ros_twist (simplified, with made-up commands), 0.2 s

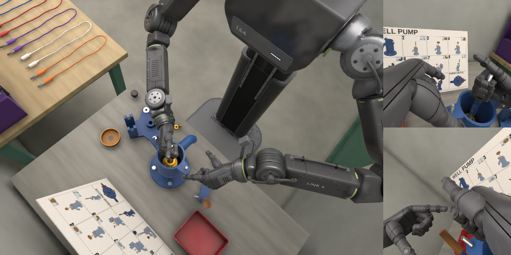R 438 45 264, -13 99 2, 99 13 0, 0, tips 55 80 66, 19 39 47, 4 37 44, -10 36 43, -24 33 50. L 434 84 266, -1 -75 -66, -100 1 0, 60, tips 12 10 103, 12 -89 104, 5 -36 62, -8 -33 56, -18 -33 50. Base. Camera 616 144 962, -34 -20 -92, -68 73 9

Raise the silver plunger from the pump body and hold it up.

right_twist: {linear: {x: 0.001, y: 0.000, z: 0.016}, angular: {x: 0.00, y: 0.00, z: 0.00}}
right_gripper: {position: 0.000}
right_thumb: {thumb_x: 0.000, thumb_y: 0.000, thumb_z: 0.000}
right_index: {index_x: 0.000, index_y: 0.000, index_z: 0.000}
right_middle: {middle_x: 0.000, middle_y: 0.000, middle_z: 0.000}
right_ring: {ring_x: 0.000, ring_y: 0.000, ring_z: 0.000}
right_little: {little_x: 0.000, little_y: 0.000, little_z: 0.000}
left_twist: {linear: {x: 0.000, y: 0.000, z: 0.000}, angular: {x: 0.00, y: 0.00, z: 0.00}}
left_gripper: {position: 0.060}
left_thumb: {thumb_x: 0.000, thumb_y: 0.000, thumb_z: 0.000}
left_index: {index_x: 0.000, index_y: 0.000, index_z: 0.000}
left_middle: {middle_x: 0.000, middle_y: 0.000, middle_z: 0.000}
left_ring: {ring_x: 0.000, ring_y: 0.000, ring_z: 0.000}
left_little: {little_x: 0.000, little_y: 0.000, little_z: 0.000}
cmd_vel: {linear: {x: 0.000, y: 0.000}, angular: {z: 0.00}}
